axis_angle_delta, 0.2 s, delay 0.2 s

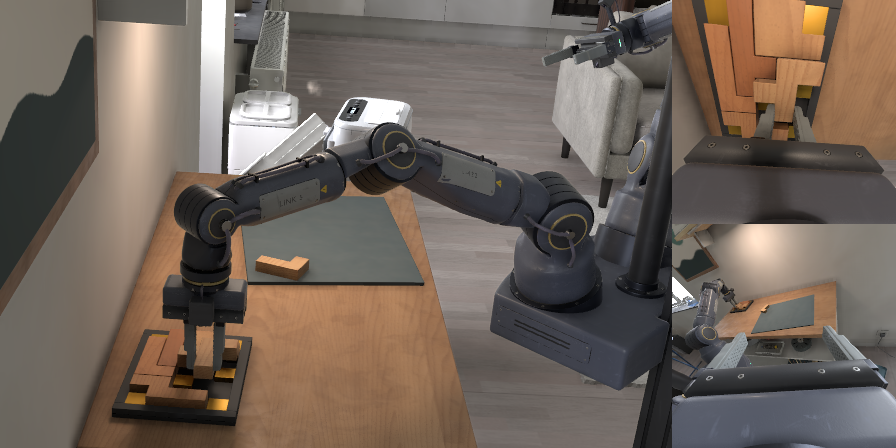R 366 -287 1132, 35 90 -28, 86 -42 -28, 110. L 235 798 861, 0 -1 -100, -74 -67 1, 26. Base. Camera -722 1600 1597, 62 -69 -38, -72 -69 7

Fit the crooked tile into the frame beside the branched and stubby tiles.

right rotation: 0.66 -0.76 0.01 0.1
left position: 0.1 0.0 -1.0; gripper: 1.4
base: 0.0 0.0 0.0
